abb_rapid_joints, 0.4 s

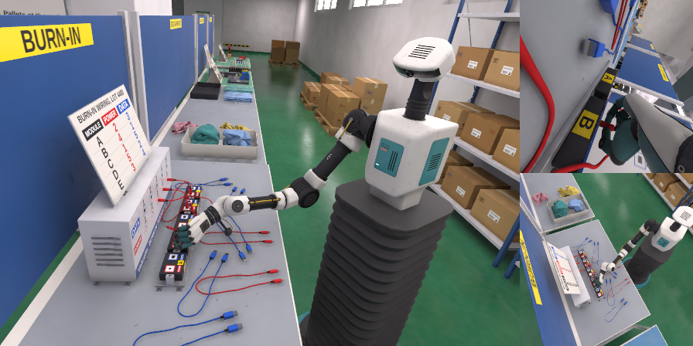R joints 25 12 72 40 -26 -107, 684 -324 905, 81 -46 -36, 50 87 2, 0, tips 17 37 105, 19 57 107, 7 46 62, -11 43 56, -22 42 51. Torso joints 402. Base. Camera 945 538 1619, -51 -73 -44, -84 54 8
MoveAbsJ [25.4,11.8,71.6,40.4,-26.3,-106.9], vmax, fine, tool0;
g_MoveTo 0.0;
Set_thumb [17.3,36.9,105.1];
Set_index [19.3,57.0,107.4];
Set_middle [6.7,45.5,62.1];
Set_ring [-10.5,43.1,55.6];
Set_little [-22.0,41.7,50.6];
Set_torso [401.6];
Set_base [0.0,0.0,0.0];

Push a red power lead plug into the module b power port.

MoveAbsJ [25.1,12.2,70.2,42.3,-25.9,-108.9], vmax, fine, tool0;
Set_thumb [21.3,51.9,97.1];
Set_index [21.5,41.3,97.2];
Set_middle [6.7,45.6,62.1];
Set_ring [-10.8,43.5,55.4];
Set_little [-21.2,40.9,51.3];
Set_base [0.2,0.1,0.0];
